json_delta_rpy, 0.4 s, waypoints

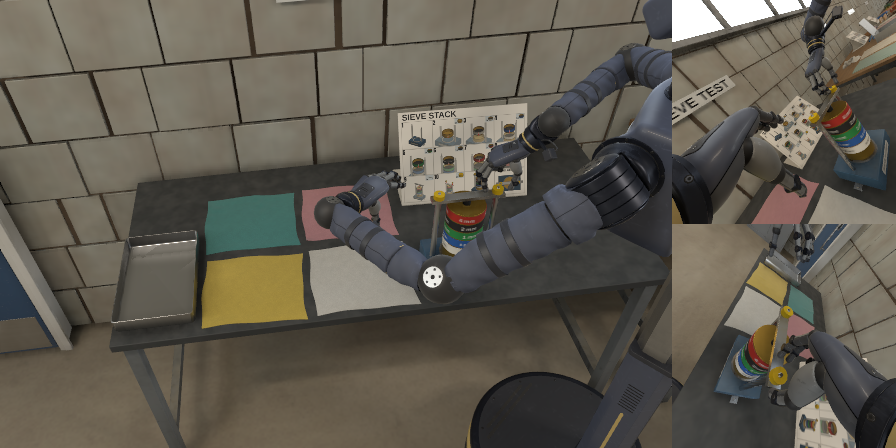R 402 -69 294, 0 0 -100, 79 61 0, 50, tips 15 14 124, 26 78 125, 6 80 125, -10 40 66, -21 39 59. L 551 207 328, 2 -58 -82, -3 82 -58, 96, tips 15 12 123, 21 -106 124, 4 -106 125, -13 -107 122, -28 -104 102. Base. Camera -142 1088 1324, 51 -51 -69, -73 -69 -3

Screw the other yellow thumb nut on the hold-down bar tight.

{"right": {"position": {"x": 1.2, "y": -0.9, "z": -4.7}, "rotation": {"roll": 0.5, "pitch": -0.1, "yaw": 8.5}, "thumb": {"thumb_x": 0.3, "thumb_y": -0.3, "thumb_z": 0.1}, "index": {"index_x": -1.9, "index_y": 0.6, "index_z": 0.0}, "middle": {"middle_x": 0.0, "middle_y": 0.0, "middle_z": -0.1}, "ring": {"ring_x": -0.1, "ring_y": -0.1, "ring_z": -0.1}, "little": {"little_x": 0.3, "little_y": 0.0, "little_z": 0.0}}, "left": {"position": {"x": 1.1, "y": -1.2, "z": -0.5}, "rotation": {"roll": 0.1, "pitch": 0.1, "yaw": 0.0}, "index": {"index_x": 0.0, "index_y": 0.1, "index_z": 0.0}, "middle": {"middle_x": 0.0, "middle_y": 0.1, "middle_z": 0.0}}, "base": {"forward": 0.2, "left": 0.0, "turn_left": 0.0}}
